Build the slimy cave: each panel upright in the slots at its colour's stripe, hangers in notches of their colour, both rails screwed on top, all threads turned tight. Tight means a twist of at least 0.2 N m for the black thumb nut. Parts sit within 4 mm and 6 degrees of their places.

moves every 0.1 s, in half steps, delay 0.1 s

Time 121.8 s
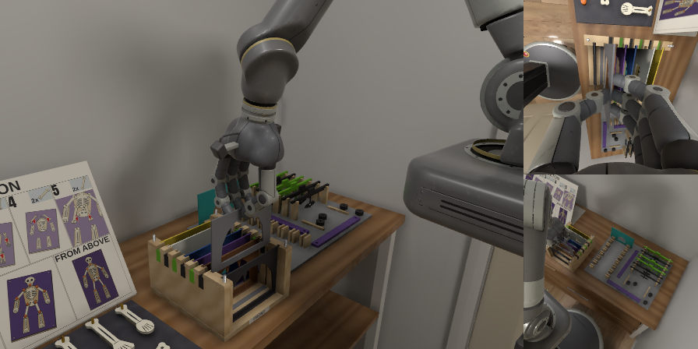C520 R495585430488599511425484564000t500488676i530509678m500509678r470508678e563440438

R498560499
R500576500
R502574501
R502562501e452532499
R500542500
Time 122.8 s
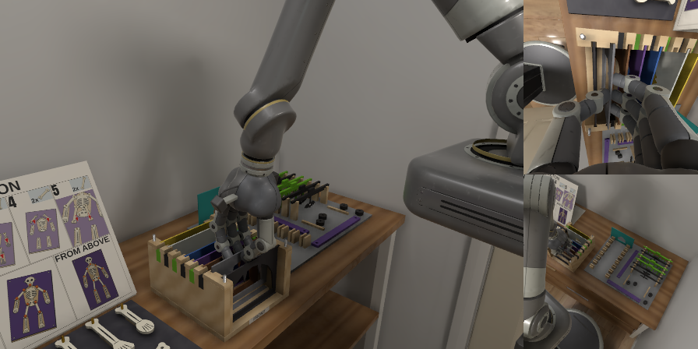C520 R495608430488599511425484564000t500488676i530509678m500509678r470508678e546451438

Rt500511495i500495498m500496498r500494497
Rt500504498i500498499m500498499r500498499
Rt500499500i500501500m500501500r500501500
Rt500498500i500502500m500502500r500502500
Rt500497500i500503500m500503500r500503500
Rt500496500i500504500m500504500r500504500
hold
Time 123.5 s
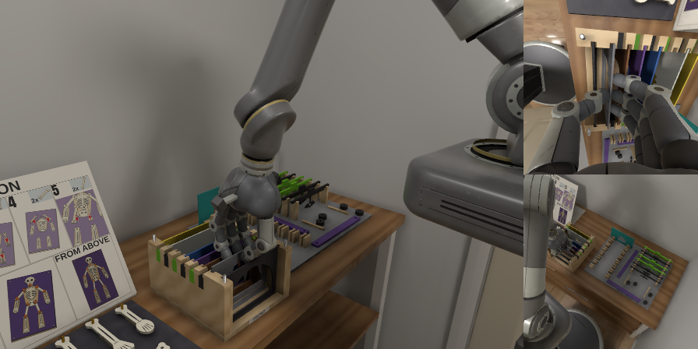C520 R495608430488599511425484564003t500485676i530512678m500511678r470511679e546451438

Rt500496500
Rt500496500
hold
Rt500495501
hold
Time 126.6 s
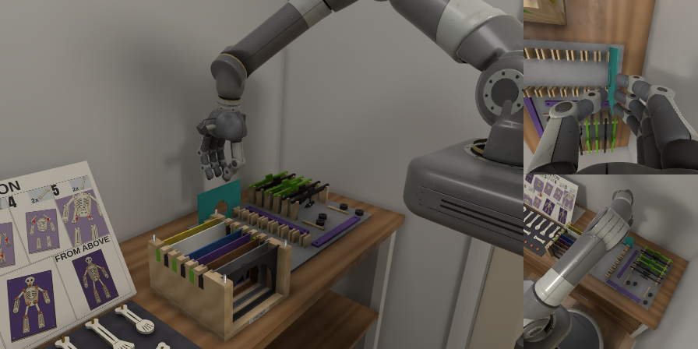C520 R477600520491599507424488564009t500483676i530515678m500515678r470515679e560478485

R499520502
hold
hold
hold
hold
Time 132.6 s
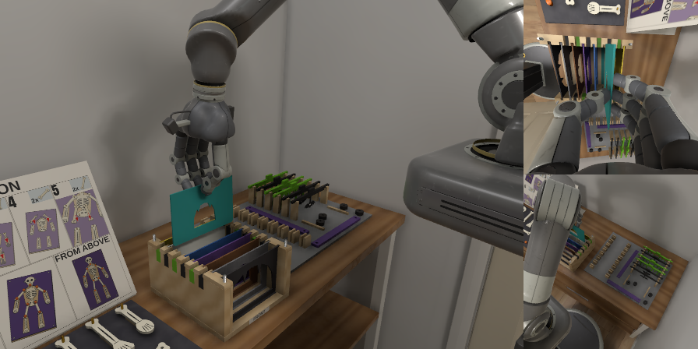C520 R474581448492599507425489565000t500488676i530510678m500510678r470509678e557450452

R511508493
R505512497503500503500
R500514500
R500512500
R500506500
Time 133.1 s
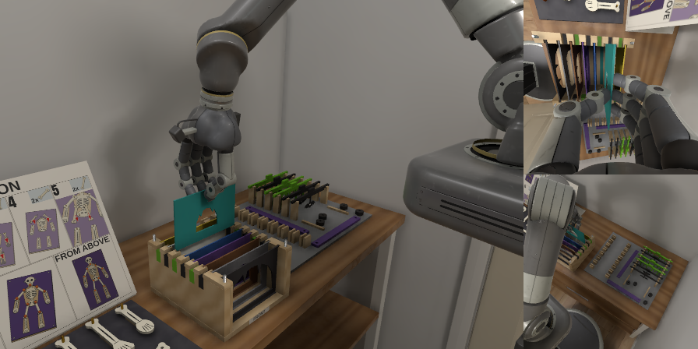C520 R476584447488599511425484565000t500488676i530510678m500510678r470509678e556449450

hold
hold
hold
R500518500
R502538501
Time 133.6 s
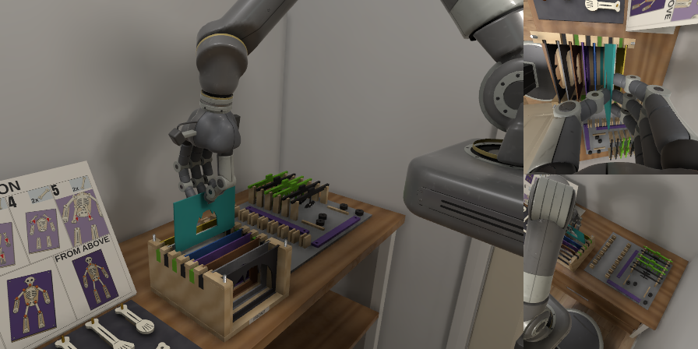C520 R476586447488599511426484565000t500488676i530510678m500510678r470509678e555450450

R500562500
R500576500
R500574500
R500562500
R502544501e476526509
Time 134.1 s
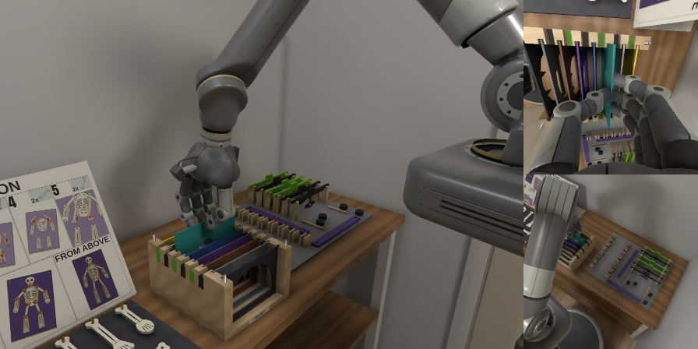C520 R476604447488599511425484565000t500488676i530510678m500510678r470509678e545459451

R502528501e487518508
R500512500e493508502
Re499502497
hold
hold
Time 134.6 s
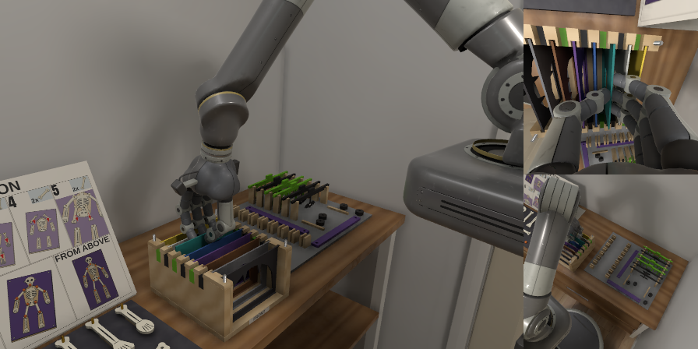C520 R476608447488599511426484565000t500488676i530510678m500510678r470509678e543461452

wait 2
Rt500507497i500496499m500497499r500495498
Rt500499500i500499500m500499500r500499500
Rt500498500i500502500m500502500r500502500
Rt500498500i500503500m500503500r500503500
Rt500497500i500504500m500504500r500504500
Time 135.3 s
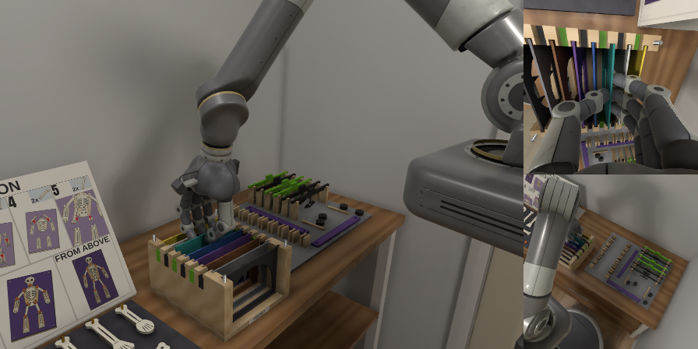C520 R476608447488599511426484565002t500486676i530511678m500511678r470511679e543461452

Rt500496500r500504500
Rm500502500
Rt500496500
Rt500496501
Rt500495501
hold
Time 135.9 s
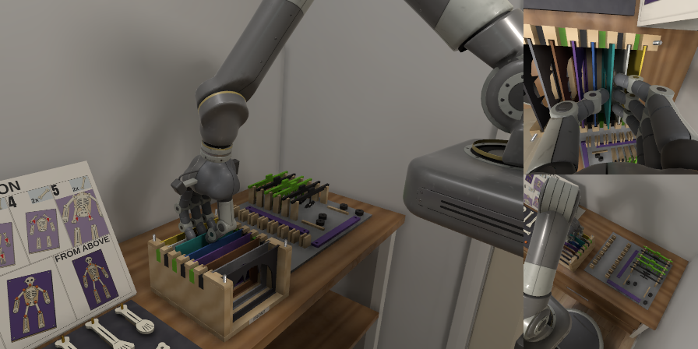C520 R476608447488599511426484565006t500485675i530514678m500514678r470515679e543461452

Rt500495501
Rt500494502
R503498499
hold
R503500499t500494502
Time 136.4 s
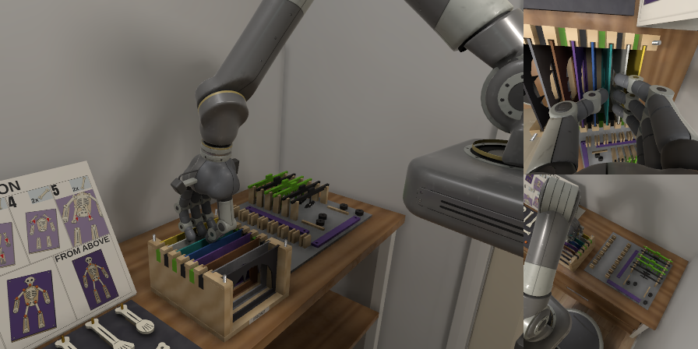C520 R476607447488599511426483565007t500484675i530514678m500514678r470515679e543461452

hold
hold
R503488499
R503474499
R501458498
R500452500t500502500r500501500
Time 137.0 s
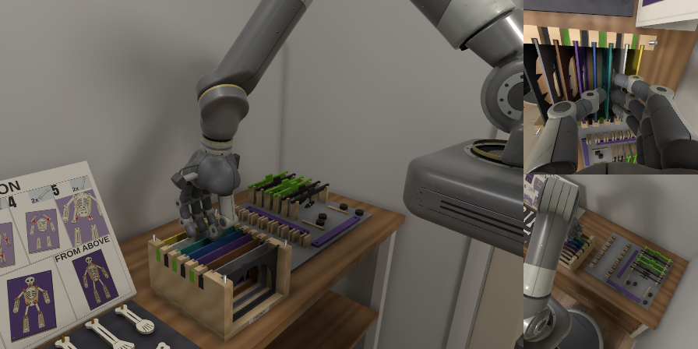C520 R476600447488599511426483565012t500479677i530514678m500514678r470515679e546458452

R499462502t500504499m500501500
R500474500i500501500
R500488500
hold
R500500500
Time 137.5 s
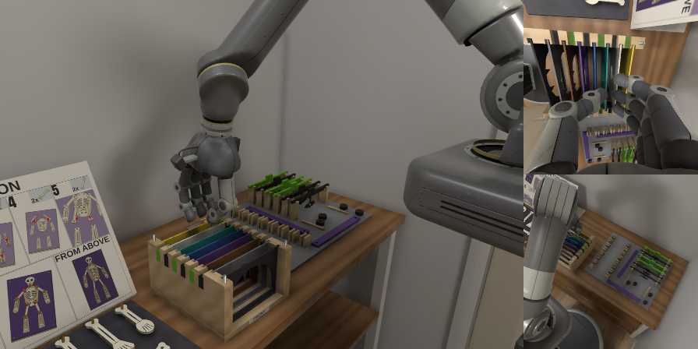C520 R476596447488599511426484565009t500482676i530515678m500515678r470515679e550455451

hold
Ri500501500m500501500
Rt500490504i500516504m500511504r500516504
Rt500470507i500553505m500535507r500553505
Rt500441505i500582495m500558504r500582494
Rt500434497i500582483m500559497r500582483
Rt500448493i500555480m500546493r500555480
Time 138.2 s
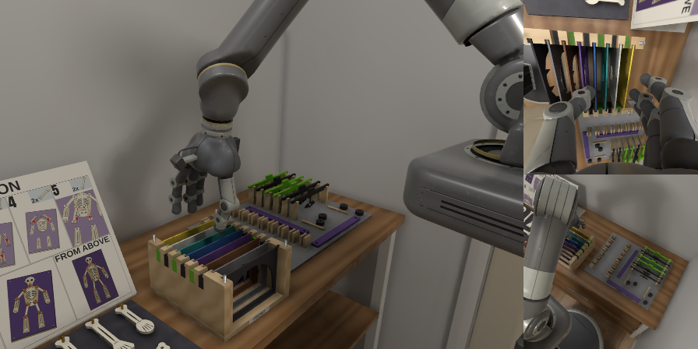C520 R476596447488599511426484565106t500437684i530589679m500566684r470589679e550455451

Rt500472493i500527485
Rt500487495i500516489r500515489
Ri500513490r500513490
R503500503500498500500t500501498m500497499
R513500519499490497500t500510499m500488500
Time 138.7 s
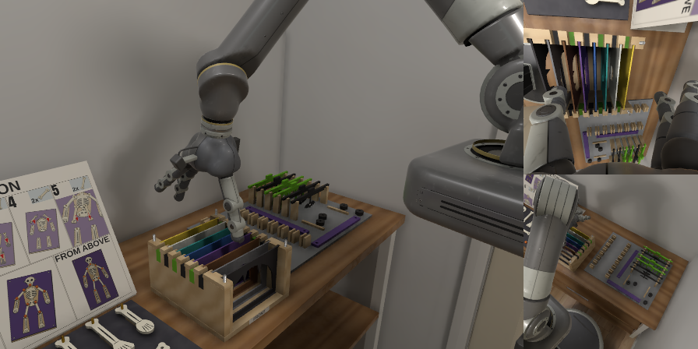C520 R476596447488599511425484564153t500409676i530623658m500590678r470623659e550454451

R527500539499482497500t500511500
R548502569497470497500t500511500m500489500
R564502591497458497500t500508499m500490499
R569502601497454497500t500507499m500490499
R571502602497454495500t500506499m500490499e580512576
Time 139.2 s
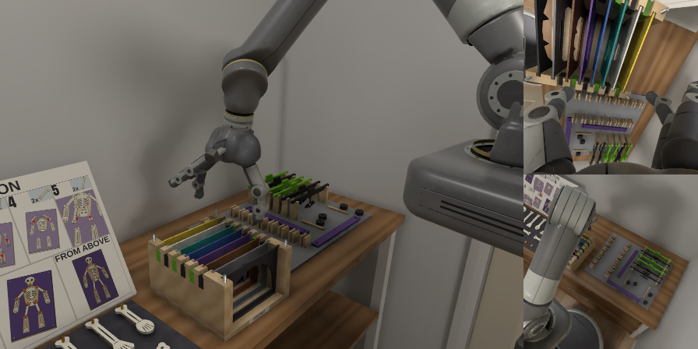C520 R489596466488599506408487538124t500424676i530625657m500571678r470625657e564454465

R569502601497454495500t500506500m500488500
R569502601497454495500t500507500m500487500
R569502601499454496500t500508500m500487500
R569502601500454494500t500509500m500488500
R570502600500454494500t500509500m500488497
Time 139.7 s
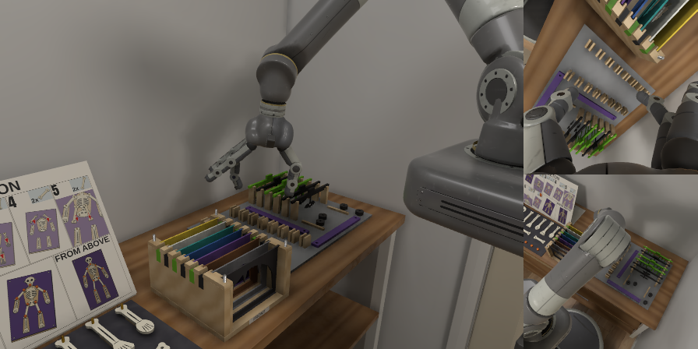C520 R509597494492600500400492495097t500433676i530625657m500553678r470625657e585459481

R567502601502454494500t500509500m500488492e565528539
R569502601502454494500t500509500m500488487
R570502600502454494500t500510500m500487485
R568502599502452494500t500510500m500489490
R568502599504454495500t500510498m500490494
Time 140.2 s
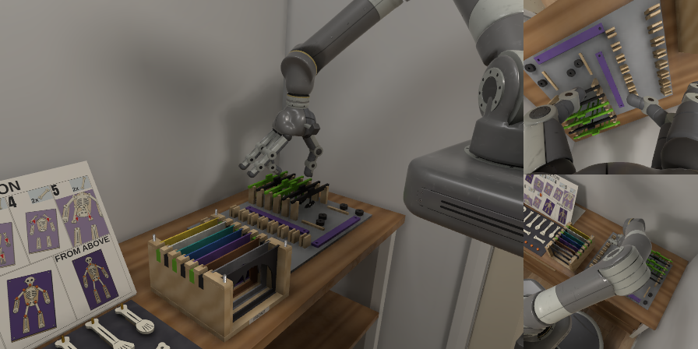C520 R528597522497600498412496452064t500446676i530625657m500533662r470625657e601467490

R568504599503454497500t500512491m500498498
R565510594503456497500t500512487m500496500e538534524
R552532572503466497500t500512484e525540525
R534552549503476497500t500511488m500497500e508544526
R515562524t500509494
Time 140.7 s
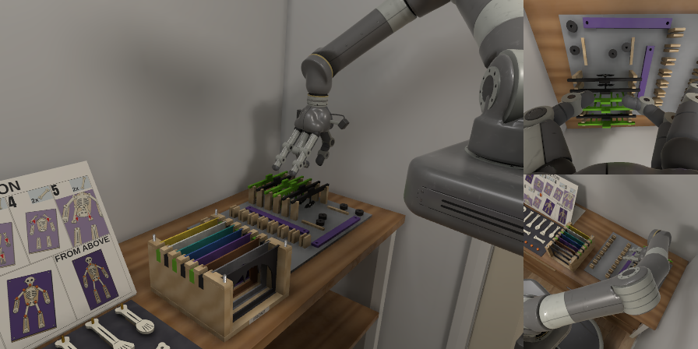C520 R543604544500600499434499425040t500464660i530625657m500527660r470625657e609478497

R504562508503496499500t500507498
R500552500t500496505i500499500m500496499r500499500
R500540500t500494503i500500499m500499500r500500499
R498522499t500502500i500501499r500501499
R500506500m500502500
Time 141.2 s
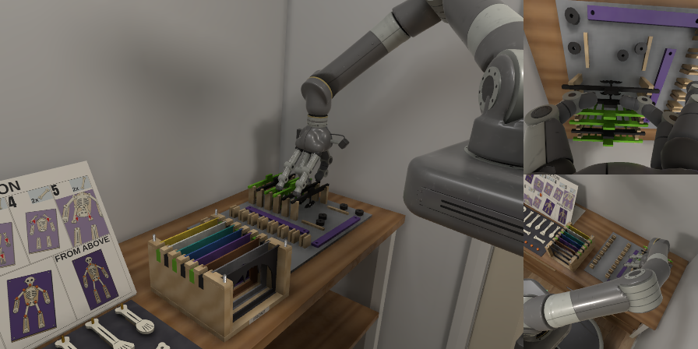C520 R543616545500600500436500424037t500465660i530624657m500525660r470624657e606485501

Ri500501500r500501500
Rm500501500
hold
hold
R499506497
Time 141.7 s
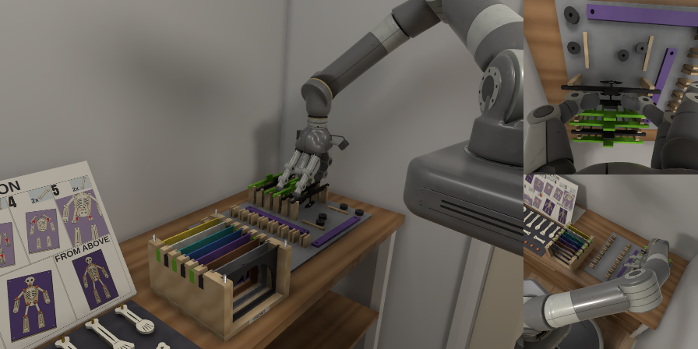C520 R543616545500600500435500424033t500471658i530624658m500526660r470625657e606485501

R497514497
R497522497
R498524499
R498520499
R500516500
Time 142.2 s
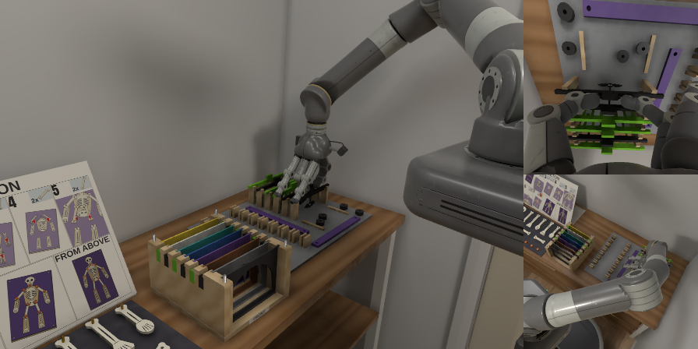C520 R543621544500600500435500424033t500471658i530624658m500526660r470625657e605488502

hold
hold
R500500500
hold
Rt500504500m500496500
Rt500505500m500495500
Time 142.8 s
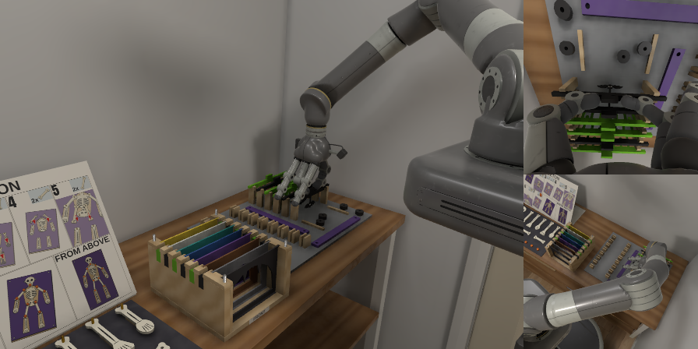C520 R543623544500600500435500424032t500471658i530624658m500526660r470625657e605489502

R500502500
Rt500504499m500495500
Rt500500499m500498499
Rt500502498i500498502m500494497r500497503
Rt500504497i500494505m500490495r500493506
Rt500506497i500502498m500489495r500502498
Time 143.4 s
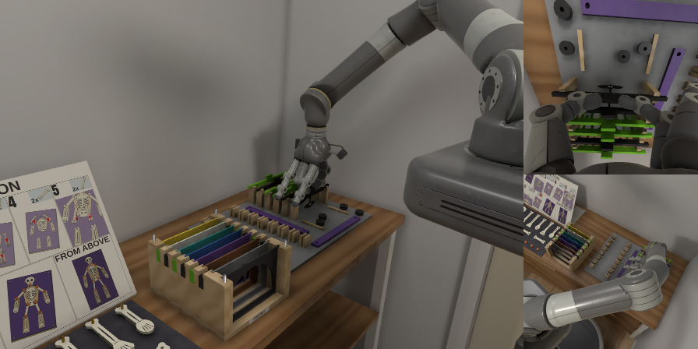C520 R543623544500600500435500424024t500474657i530622660m500521659r470623659e605489503

Ri500502498m500490496r500502498
Rm500491496r500503497
Ri500503497r500503497
Rr500502498
hold
hold
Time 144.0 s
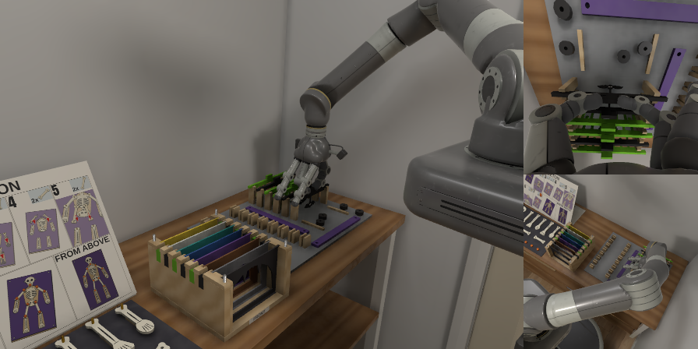C520 R543623544500600500435500424023t500475657i530626656m500521659r470626656e605489503

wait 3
R500478500
R500450500e515472488
R501422498
R499406497
R496398492
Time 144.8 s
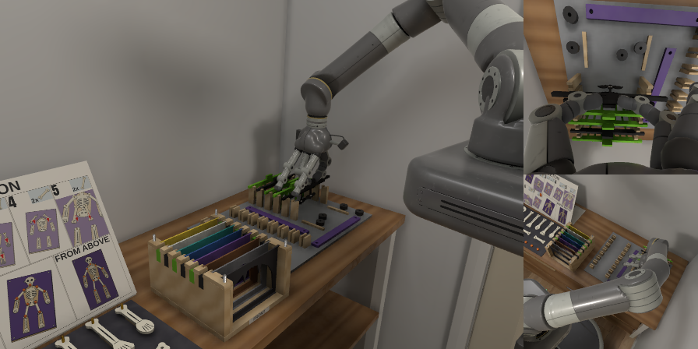C520 R543610544500600501435501424023t500475657i530626656m500521659r470626656e608479498

R491402482
R479422455498502499500e505448468
R467448428
R457474407
R452492397
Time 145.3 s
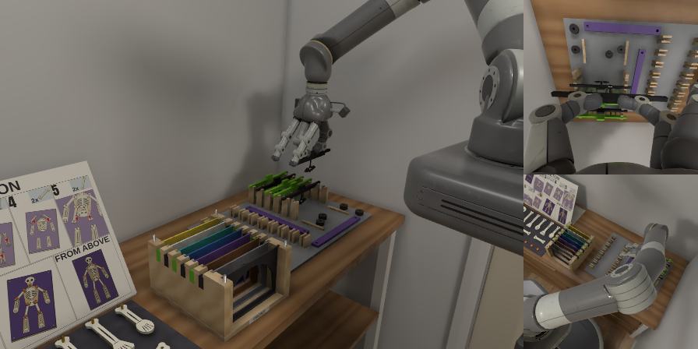C520 R538590532500600501435500424023t500475657i530626656m500521659r470626656e607465489

R451500395
R451500395e470480482
R453500395
R453500395
R451500395
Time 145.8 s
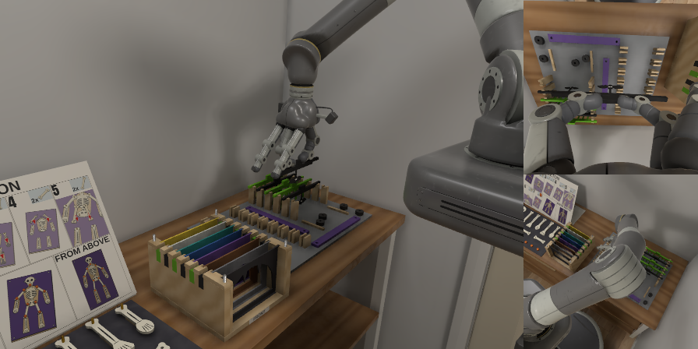C520 R525590504500600501435501424023t500475657i530626656m500521659r470626656e597458483

R451500395
R453500395e455490483
R453500395e455494485
R453500395
R451500395
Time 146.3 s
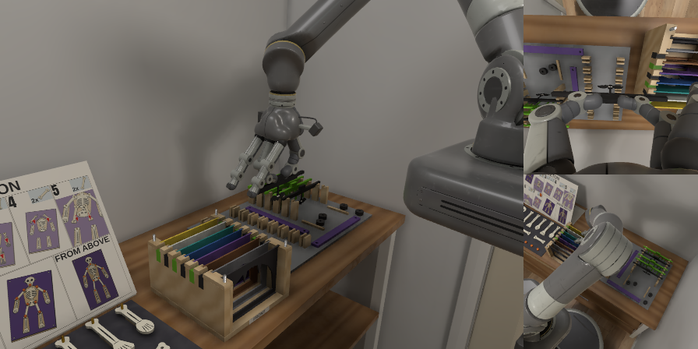C520 R510590472500600501435501424023t500475657i530626656m500521659r470626656e583455477

R451500395
R453500395
R453500395497502501500e443506476
R454500398e443510476
R461502411e445510475
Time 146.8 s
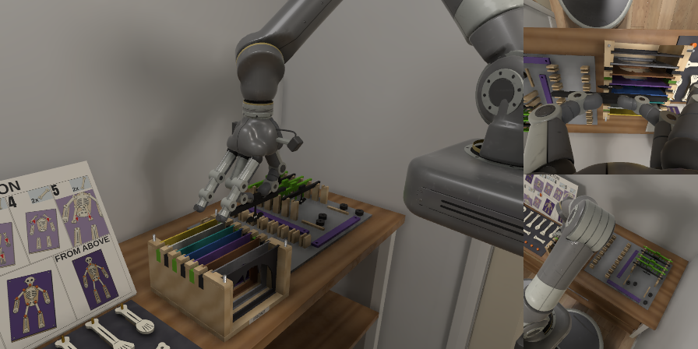C520 R498590445500600500434500425023t500475657i530626656m500521659r470626656e567455469

R467506428e452512480
R481516458e465516490
R492524485e478516501
R499516497e491510503
Re499504502
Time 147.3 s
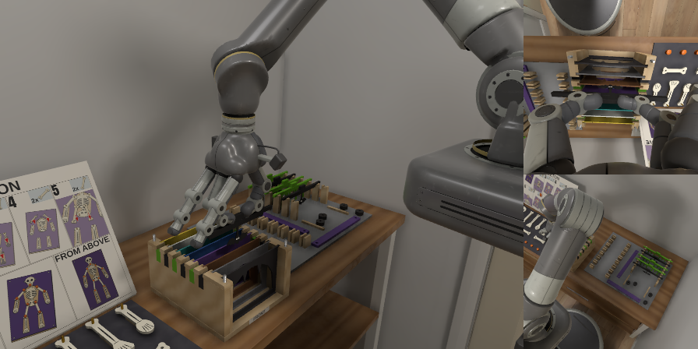C520 R492594432500600500434500425023t500475657i530626656m500521659r470626656e558459466

hold
hold
hold
hold
hold
R502518501499500502500
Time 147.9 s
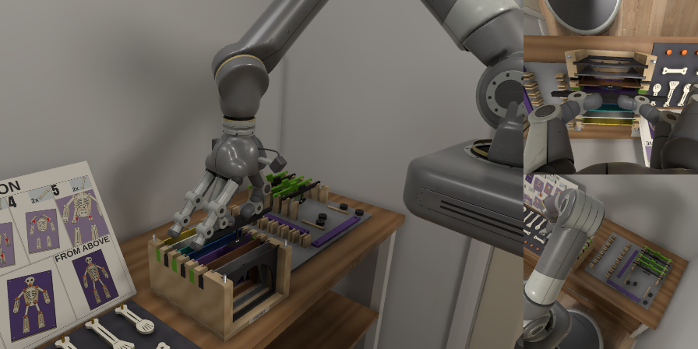C520 R492594432500600500434500425023t500475657i530626656m500521659r470626656e558459466

R503540499497500503500
R503554499496500505500
R502558501496500505500
R502546501
R502530501
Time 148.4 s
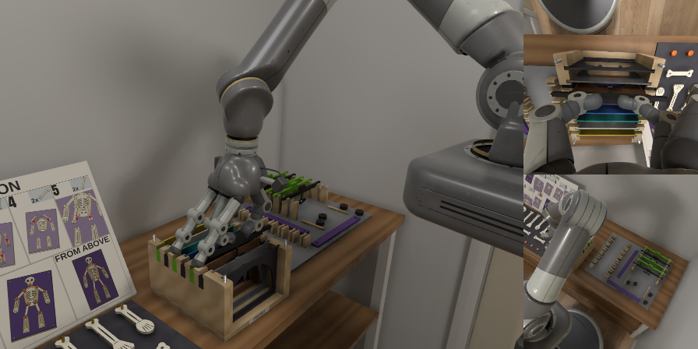C520 R493607432497600497434496425023t500475657i530626656m500521659r470626656e553465469

R504514501
R505506504
R501504503503500499500
R499508502504500495500
R500508500506500496500
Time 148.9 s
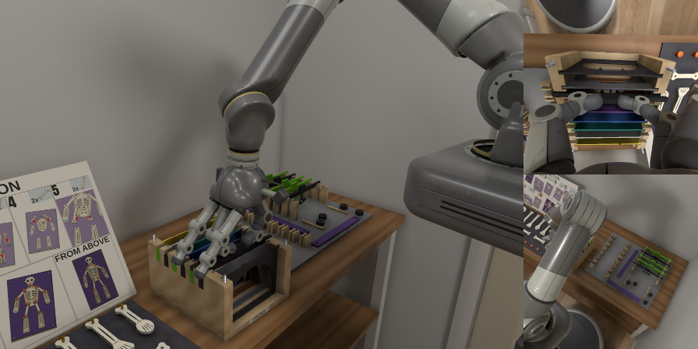C520 R493610432498600498434498425023t500475657i530626656m500521659r470626656e550467468

R500506500506500496500
hold
hold
hold
R502500501t500502499m500495498
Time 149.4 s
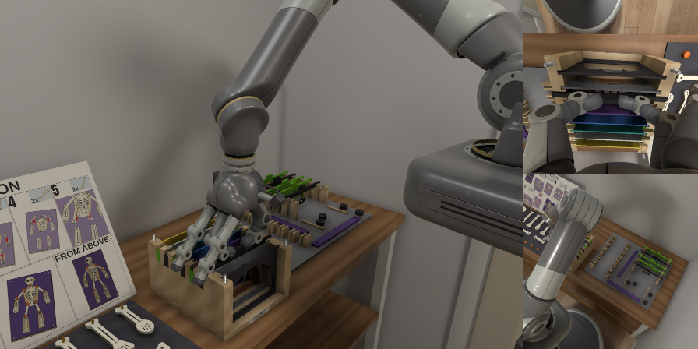C520 R493610432500600501434501425023t500475657i530626656m500521659r470626656e548467466

Rt500499500m500499500
Rt500498500m500501500
Rt500497500m500502500
Rt500497500m500502500
Rt500498500
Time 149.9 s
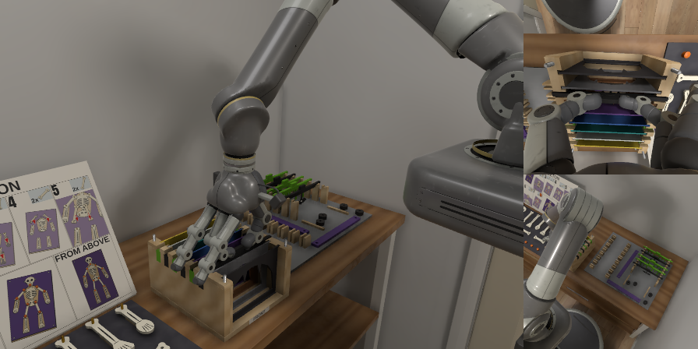C520 R493610432500600501434501425028t500473657i530626656m500524659r470626656e548467467

hold
hold
hold
hold
R500476500e515490505
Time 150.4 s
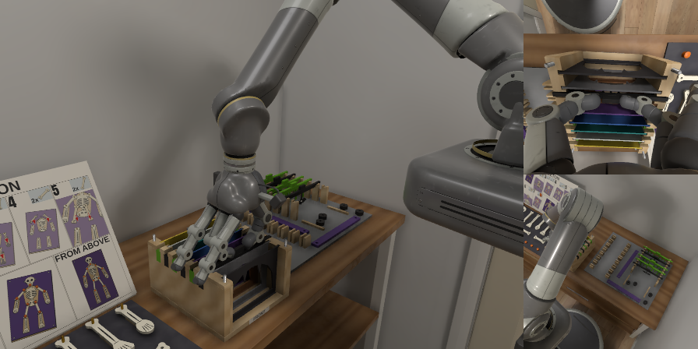C520 R493610432500600501434501425030t500472657i530626656m500524659r470626656e548467467

R501452503
R509442518m500501500
R514448539i500499501r500499501
R527468570t500500501m500502501
R537488597
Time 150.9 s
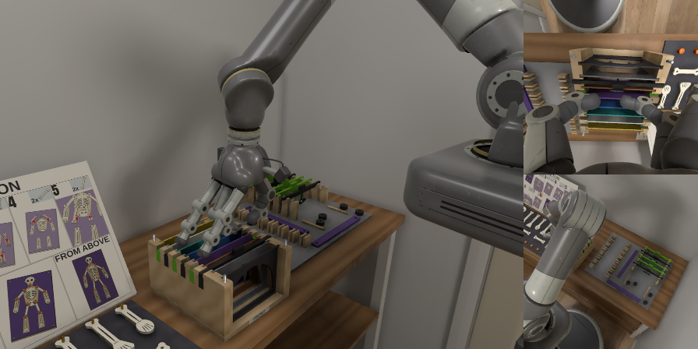C520 R496598441500600501434501425031t500471657i530625656m500525660r470625656e561459469

R541498609e564498543
R541502611
R541502611500498500500
R541500611
R543500610
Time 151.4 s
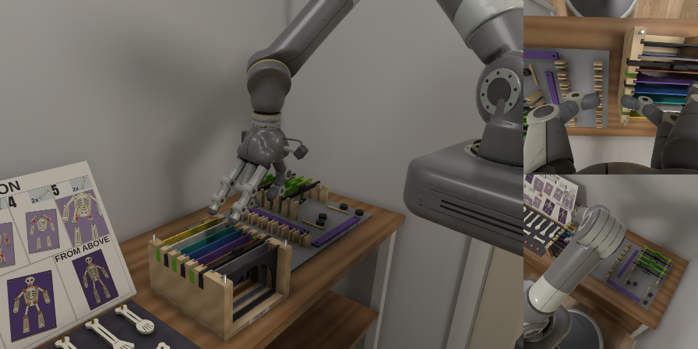C520 R507598471500600500435500424032t500471658i530625657m500526660r470625656e578459479

R543500610
R541500611e552514528
R541500609e549518529
R543500610e544518525
R541500609e541520522
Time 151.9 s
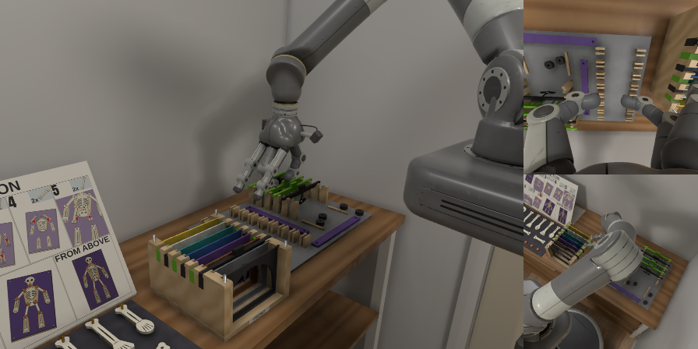C520 R519598501500600500435500424032t500471658i530625657m500526660r470625656e592463487

R541498609
R541498611
R541500611
R541502609501498498500
R540504606
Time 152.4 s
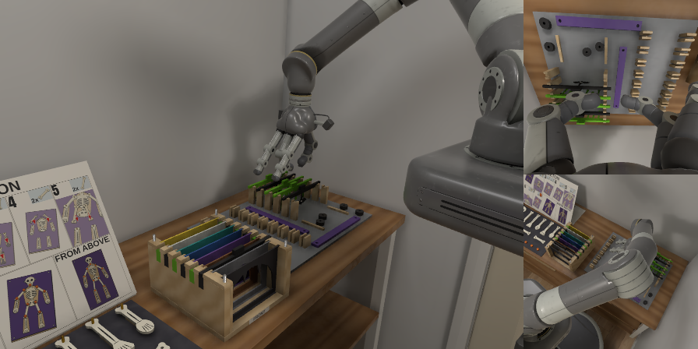C520 R531598535500600500436500423032t500471658i530625657m500526660r470625657e600471493

R539510602502500501500e521542526
R531530578
R519552551
R507562523
R500560506
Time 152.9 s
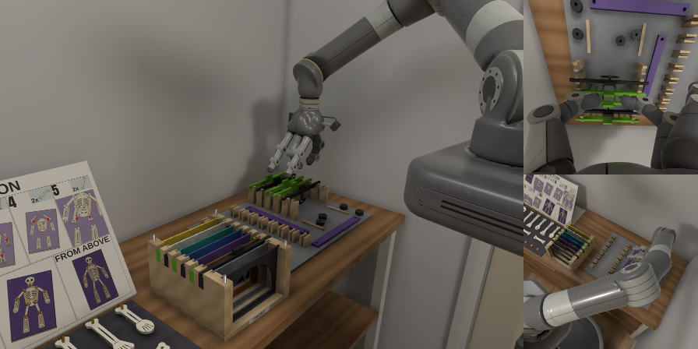C520 R537608550500600500436500424032t500471658i530625657m500526660r470625657e602483500

R498550499
R501538498
R501520498
hold
hold
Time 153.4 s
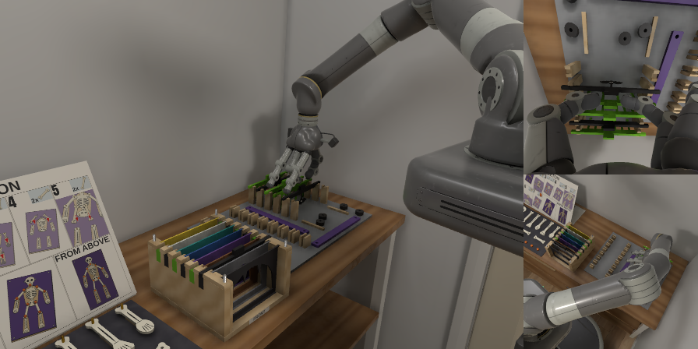C520 R537616550500600500436500424032t500471658i530625657m500526660r470625657e601488502

hold
hold
R496508499
R495516496
R497522497
R498522499
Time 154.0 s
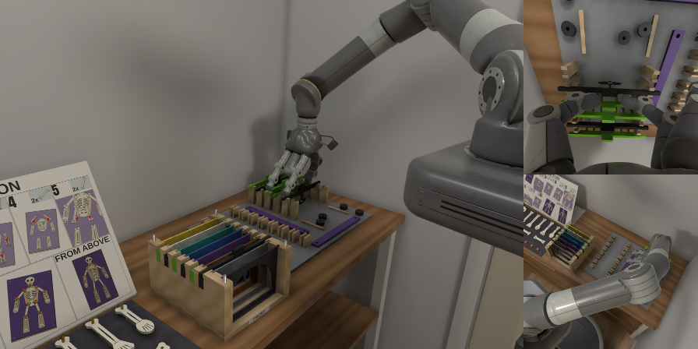C520 R536619550500600500436500424032t500471658i530625657m500526660r470625657e600490503

R500520500
R500516500
R500510500
hold
hold
